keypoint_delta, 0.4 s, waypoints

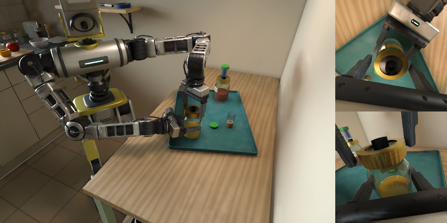R 101 546 691, 92 17 37, 37 0 -93, 79. L 97 480 689, 0 100 0, -63 0 78, 88. Base. Camera 616, -1 58 82, 100 2 0

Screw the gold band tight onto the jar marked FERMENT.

R500500500504500491496500510 L500500500460500420540500580 B500500500
